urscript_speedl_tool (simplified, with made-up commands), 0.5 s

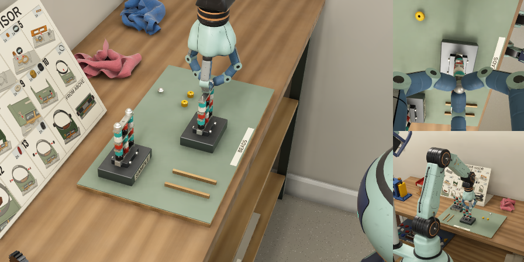R 53 690 1020, 1 100 0, 73 -1 -69, 9, tips 0 -12 132, 11 6 132, -11 6 132. Base. Camera 815, 2 62 78, 100 -4 0

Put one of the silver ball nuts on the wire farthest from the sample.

speedl(in_tool([0.000, 0.001, 0.006, 0.00, 0.00, 0.00]), a=5)
rq_move(255)
set_thumb([0.000, 0.000, 0.000])
set_index([0.000, 0.000, 0.000])
set_middle([0.000, 0.000, 0.000])
set_base([0.000, 0.000, 0.000])
